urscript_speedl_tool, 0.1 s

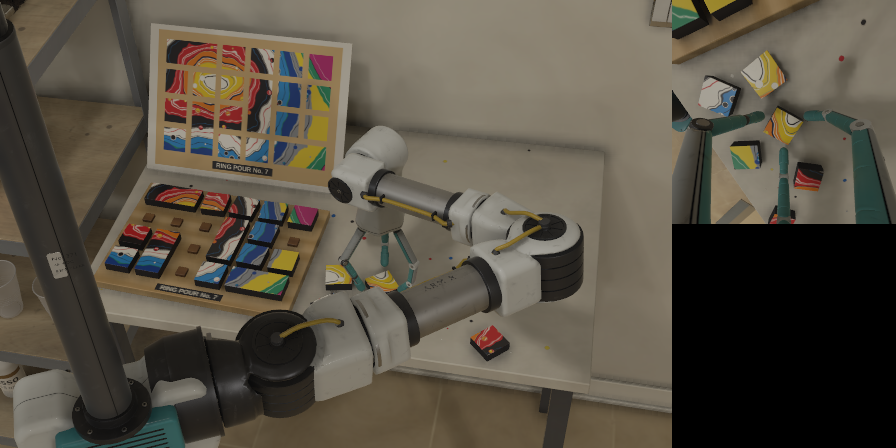R 7 1327 1203, 0 100 0, 92 0 39, 68, tips 0 -40 199, 35 21 200, -35 20 200. Base. Camera 1356, -4 70 71, 100 6 0

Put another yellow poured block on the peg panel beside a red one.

speedl(in_tool([0.000, 0.000, 0.000, 0.00, 0.00, 0.00]), a=5)
rq_move(155)
set_thumb([0.000, 0.000, 0.000])
set_index([0.000, 0.000, 0.000])
set_middle([0.000, 0.000, 0.000])
set_base([0.000, 0.000, 0.00])
